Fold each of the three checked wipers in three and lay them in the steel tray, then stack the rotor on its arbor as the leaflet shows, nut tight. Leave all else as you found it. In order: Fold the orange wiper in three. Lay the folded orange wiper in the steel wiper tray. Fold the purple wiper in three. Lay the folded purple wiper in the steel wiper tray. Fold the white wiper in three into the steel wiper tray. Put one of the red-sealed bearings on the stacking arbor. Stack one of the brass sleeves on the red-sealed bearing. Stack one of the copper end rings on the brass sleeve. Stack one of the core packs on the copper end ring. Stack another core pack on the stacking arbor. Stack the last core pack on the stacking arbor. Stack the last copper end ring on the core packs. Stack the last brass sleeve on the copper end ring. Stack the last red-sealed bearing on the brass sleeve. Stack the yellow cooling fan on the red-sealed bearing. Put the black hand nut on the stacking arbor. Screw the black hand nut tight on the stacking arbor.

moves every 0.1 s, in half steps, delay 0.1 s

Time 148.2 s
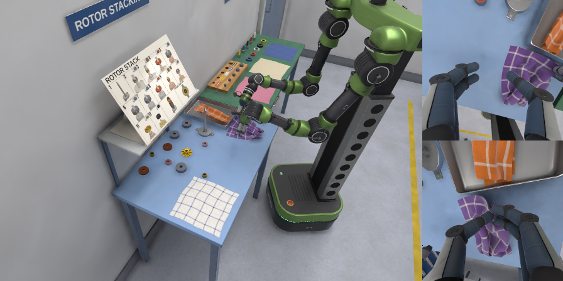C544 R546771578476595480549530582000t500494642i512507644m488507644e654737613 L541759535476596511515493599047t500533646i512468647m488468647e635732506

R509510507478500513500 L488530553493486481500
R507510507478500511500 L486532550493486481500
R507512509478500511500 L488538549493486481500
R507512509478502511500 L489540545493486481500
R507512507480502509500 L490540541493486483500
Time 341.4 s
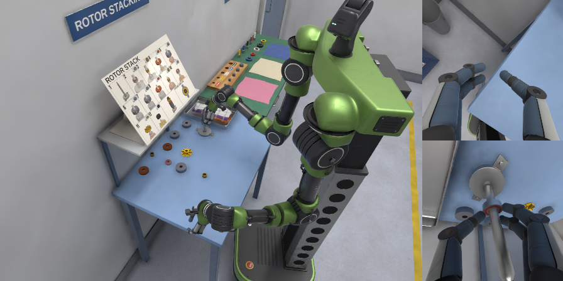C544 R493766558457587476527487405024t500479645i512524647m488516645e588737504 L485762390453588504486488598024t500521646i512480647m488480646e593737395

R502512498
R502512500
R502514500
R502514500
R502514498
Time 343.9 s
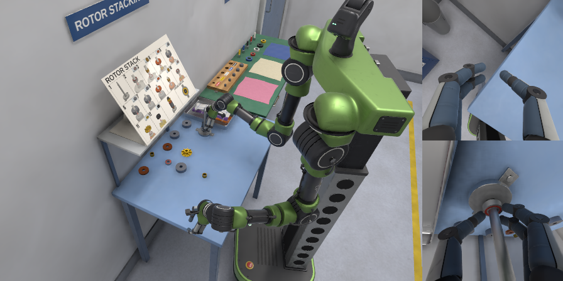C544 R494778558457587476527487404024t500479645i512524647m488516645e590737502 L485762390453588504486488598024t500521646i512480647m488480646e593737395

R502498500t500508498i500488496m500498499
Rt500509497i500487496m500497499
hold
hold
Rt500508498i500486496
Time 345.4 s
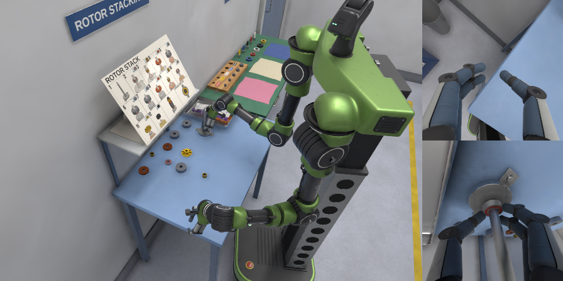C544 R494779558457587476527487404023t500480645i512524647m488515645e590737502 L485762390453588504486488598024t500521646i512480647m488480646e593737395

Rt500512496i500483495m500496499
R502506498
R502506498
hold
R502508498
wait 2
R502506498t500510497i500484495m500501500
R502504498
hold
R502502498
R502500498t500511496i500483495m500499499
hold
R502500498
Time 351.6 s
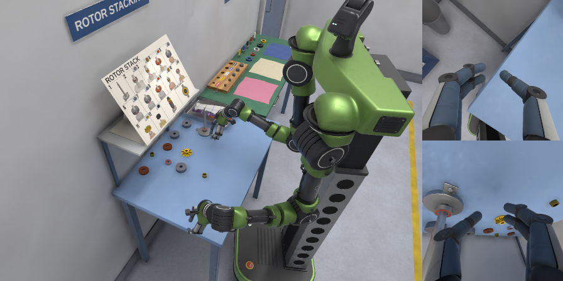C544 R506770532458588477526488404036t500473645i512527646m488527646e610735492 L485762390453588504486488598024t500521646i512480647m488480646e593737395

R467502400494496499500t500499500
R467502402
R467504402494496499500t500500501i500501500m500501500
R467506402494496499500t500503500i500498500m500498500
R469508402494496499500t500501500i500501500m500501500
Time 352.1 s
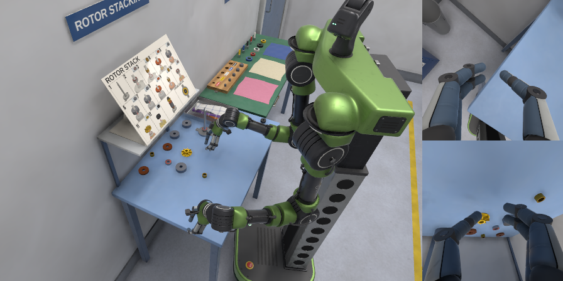C544 R499771511459587474528485405037t500472646i512527646m488527646e611735498 L485762390453588504486488598024t500521646i512480647m488480646e593737395

R471508402494496499500t500504499i500497500m500497500
R475508403t500501500i500501500m500501500
R483510402t500499500i500499500m500499500
R489512403498498500500t500499500
R498516409
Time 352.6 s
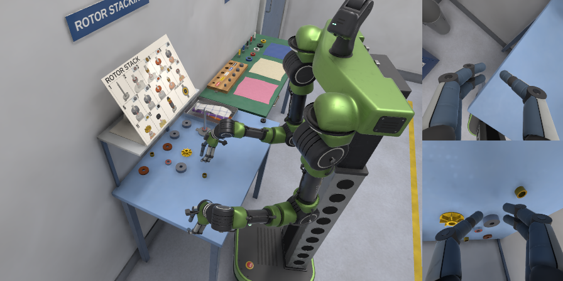C544 R494773492460587471530482406034t500474645i512526646m488526646e606736503 L484762390453588504486488598024t500521646i512480647m488480646e593737395

R505516416
R509516427
R511512441
R509510457
R506506473
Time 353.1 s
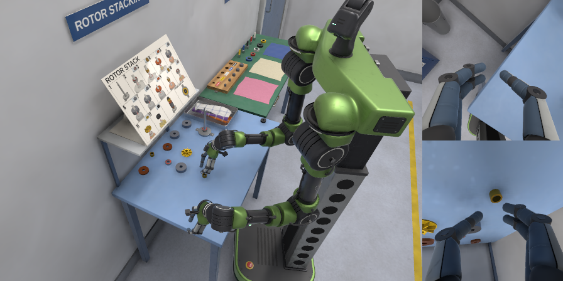C544 R494776476460587471530482406034t500474645i512525646m488525646e602737505 L484762390453588504486488598024t500521646i512480647m488480646e593737395

R504504485
hold
hold
hold
R504502501
R504508501t500503500i500498500m500498500
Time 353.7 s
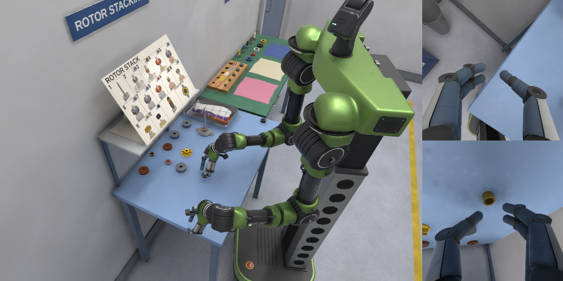C544 R495777473460587470530482406034t500474645i512525646m488525646e602737505 L484762390453588504486488598024t500521646i512480647m488480646e593737395

R506514499t500502500i500497500
R506520499t500503500i500498500m500498500
R506522499498502500500t500501500i500498500m500498500
R504522501t500503500i500498500m500498500
R502520500t500501500
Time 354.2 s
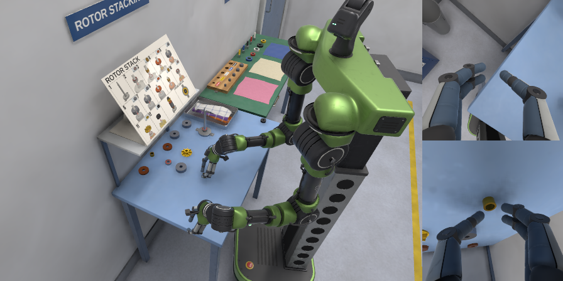C544 R495780473460587470530481406029t500477645i512523646m488523646e603737505 L484762390453588504486488598024t500521646i512480647m488480646e593737395

R502516500t500504499i500498500m500498500
R502510500t500499500i500500501m500499500
hold
hold
hold
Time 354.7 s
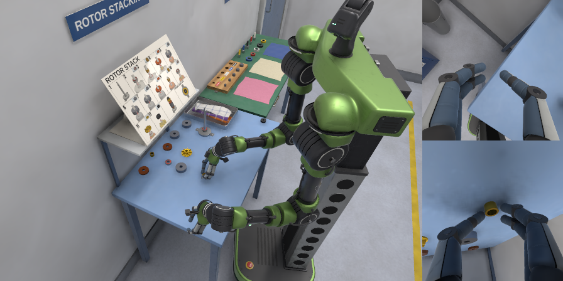C544 R495783473460587470529481406026t500478645i512522647m488521646e603737505 L485762390453588504486488598024t500521646i512480647m488480646e593737395

Rt500501500i500497499
Rt500505499i500494498m500496499
R502500500t500510497i500491497m500493498
Rt500512496i500491497m500491497
Rt500508497i500493498m500494498
Ri500491497m500496499
R502500500t500507498i500489497m500497500
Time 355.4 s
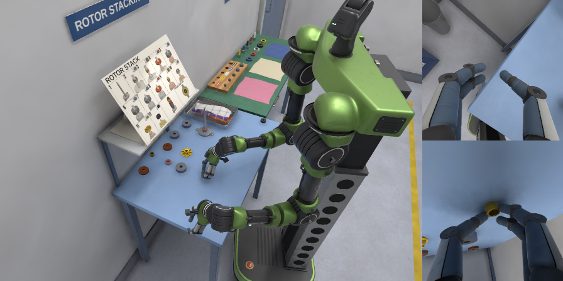C544 R495783473460587470529481406014t500484643i512519646m488513644e603737505 L484762390453588504486488598024t500521646i512480647m488480646e593737395

hold
Ri500488497
Rt500508498m500498500
Ri500487496
hold
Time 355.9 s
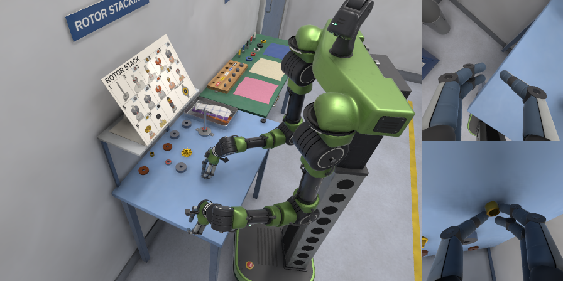C544 R495783473460587470529481406012t500485644i512518646m488510644e603737505 L485762390453588504486488598024t500521646i512480647m488480646e593737395

hold
hold
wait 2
R502496500
R502490500
R500478502
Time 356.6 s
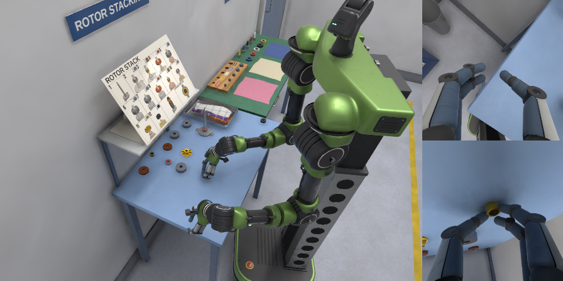C544 R496783473460587470529481406012t500485644i512518646m488509644e603737505 L485762390453588504486488598024t500521646i512480647m488480646e593737395

R497466504
R494454509
R493448517t500509497i500486496m500499500
R487442532
R482440550
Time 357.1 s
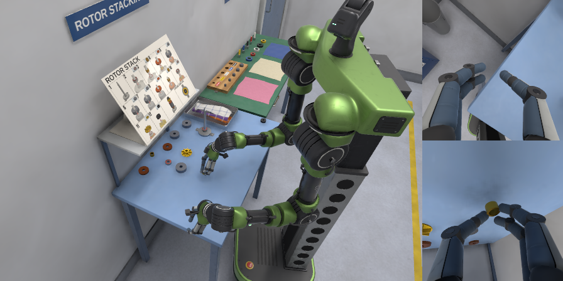C544 R494776475460587470529481406012t500485644i512519647m488509644e602737505 L484762390453588504486488598024t500521646i512480647m488480646e593737395

R480440566i500484495m500499500
R480442576
R483442580
R487442581502502500500
R492442580502504500500
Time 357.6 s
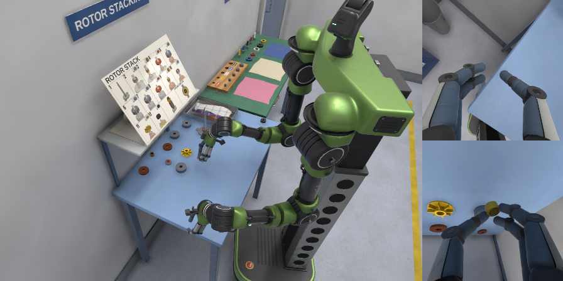C544 R490764489460587469529480406011t500485644i512518647m488508644e599737502 L484762390453588504486488598024t500521646i512480647m488480646e593737395

R496442578502506500500
R500442577500508500500
R504442578500508500500
R508444578500508500500
R510444580502508500500
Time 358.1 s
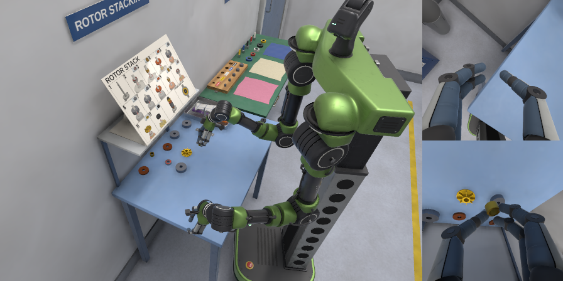C544 R489752504459587471525481405011t500485644i512518647m488508644e595737501 L485762390453588504486488598024t500521646i512480647m488480646e593737395

R510448580502510500500
R509450582502510500500
R509454582500508500500
R511456585500508500500
R511458587
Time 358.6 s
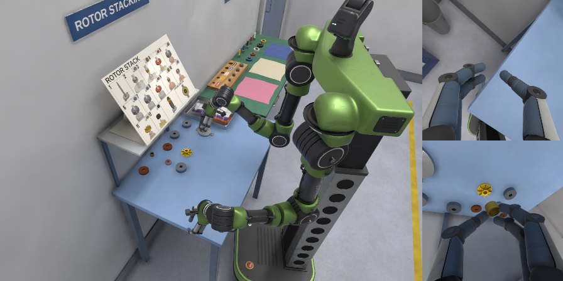C544 R491742521457587474520481404011t500485644i512518647m488508644e589737502 L485762390453588504486488598024t500521646i512480647m488480646e593737395

R513462587
R512464589502504500500
R512466589i500484494
R512470591
R512474589500502500500
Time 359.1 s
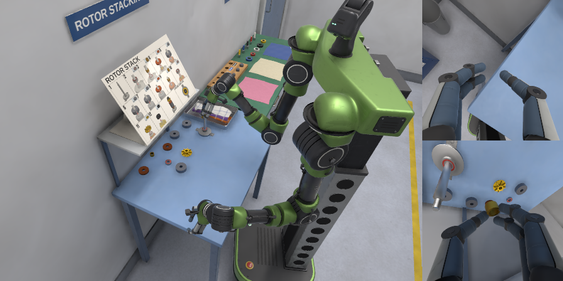C544 R492735539456587475517481403011t500485644i512518647m488508644e582737506 L485762390453588504486488598024t500521646i512480647m488480646e593737395

R511482583
R509490574
R507500562
R504508549
R503508535
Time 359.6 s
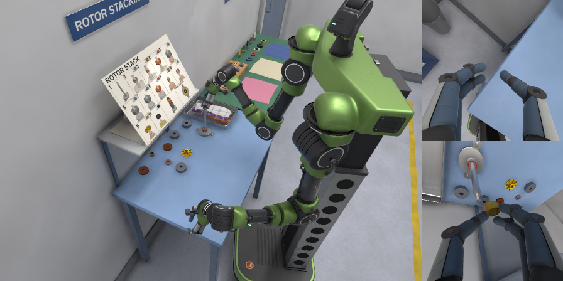C544 R494733554457587475516481403011t500485644i512518647m488508644e576735512 L485762390453588504486488598024t500521646i512480647m488480646e593737395

R502506525t500508498i500483493
R502504512
hold
hold
hold
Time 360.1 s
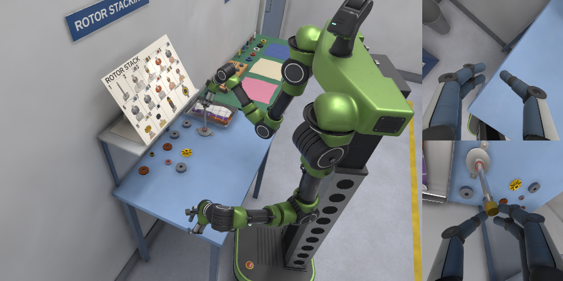C544 R494734558456587476516481403012t500484645i512517646m488508644e575735514 L485762390453588504486488598024t500521646i512480647m488480646e593737395

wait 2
R502502498498502500500
R502504498496500499500
R500506498494500499500i500485495
R500506500494500499500
R502508498
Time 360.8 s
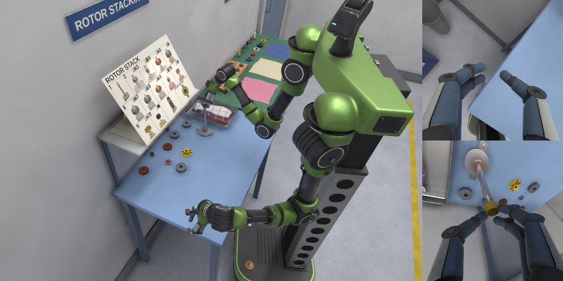C544 R494735558457586474516479404012t500484645i512517646m488508644e575735514 L485762390453588504486488598024t500521646i512480647m488480646e593737395

R502510498
R502512498
R502512498
R502512498
R502512500
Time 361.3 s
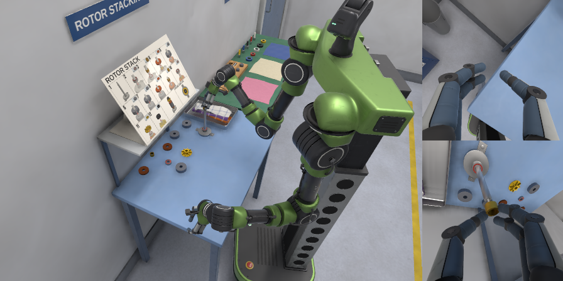C544 R494738558457586473516477404012t500484645i512517647m488508644e576735513 L485762390453588504486488598024t500521646i512480647m488480646e593737395

R502512500
R502512500
R502512498
R502512498
R502512498
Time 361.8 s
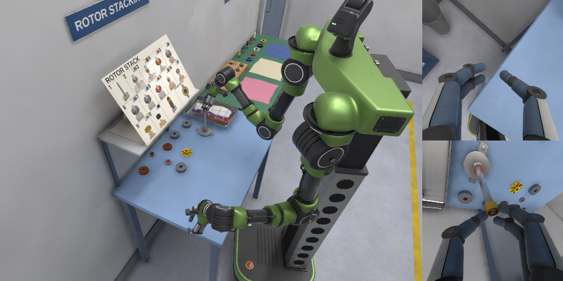C544 R494740558457586473516477404012t500484645i512517647m488508644e577736512 L485762390453588504486488598024t500521646i512480647m488480646e593737395

R502512498
R502512498
R502512500
R500512500
R500512498
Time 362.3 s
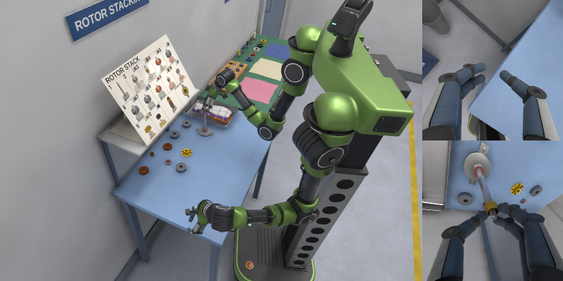C544 R494743558457586473516477404012t500484645i512517647m488508644e579736511 L485762390453588504486488598024t500521646i512480647m488480646e593737395

R502512498
R502512498
R502512498
R502512498
R502512498
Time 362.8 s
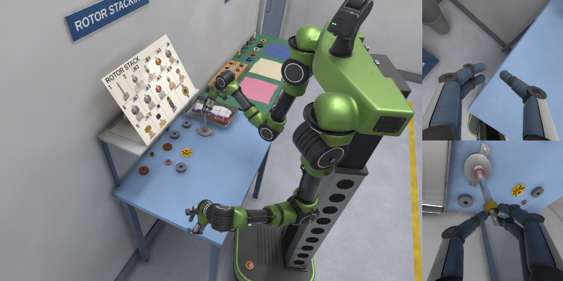C544 R494746558457586473516477404012t500484645i512517647m488508644e580736510 L485762390453588504486488598024t500521646i512480647m488480646e593737395

R502512498
R502512498
R500512498
R500512498
R502510498
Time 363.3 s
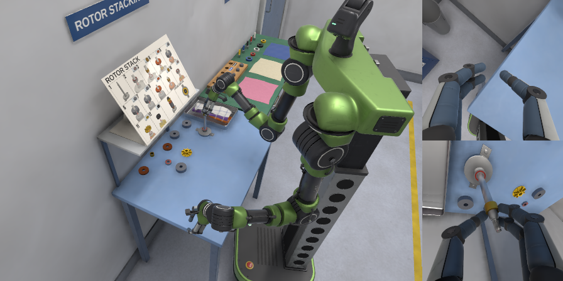C544 R494749558457586473516477404012t500483645i512517647m488508644e581736510 L485762390453588504486488598024t500521646i512480647m488480646e593737395

R502506500
hold
hold
hold
R502502498
R502504498
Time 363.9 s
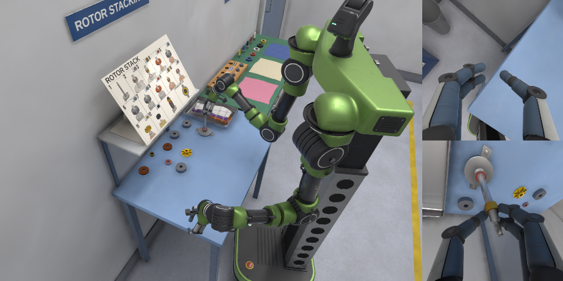C544 R494750558457586473516477404012t500483645i512517647m488508644e581736509 L485762390453588504486488598024t500521646i512480647m488480646e593737395

R502510498
R500516498
R502522498
R502528498
R502530498
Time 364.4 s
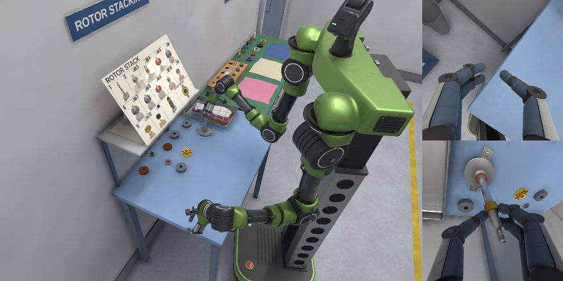C544 R494753558457586473516477404012t500483645i512517647m488508644e582737508 L485762390453588504486488598024t500521646i512480647m488480646e593737395

R502532498
R500532498
R502532498
R502532498
R502532498
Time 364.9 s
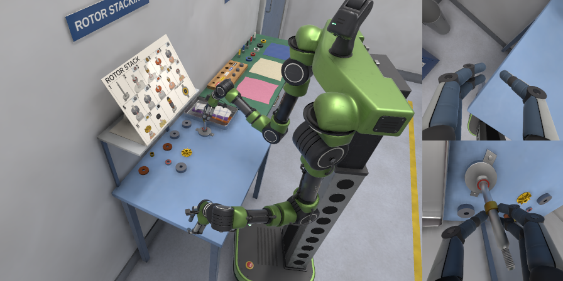C544 R494760558457586473516477404012t500483645i512517647m488508644e584737507 L485762390453588504486488598024t500521646i512480647m488480646e593737395

R502532498
R502532498
R500532500
R502532498
R502530498500500500500
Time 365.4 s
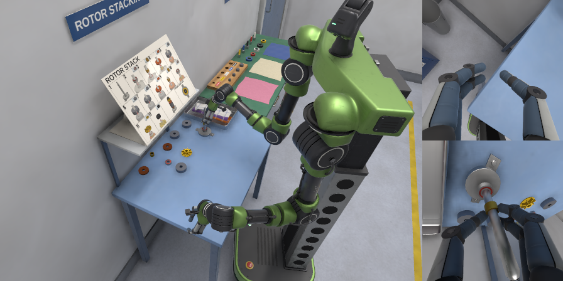C544 R494766558457586473516477404012t500483645i512517647m488508644e586737506 L485762390453588504486488598024t500521646i512480647m488480646e593737395

R502530498
R500528500
R502526498
R502518498
R502512498
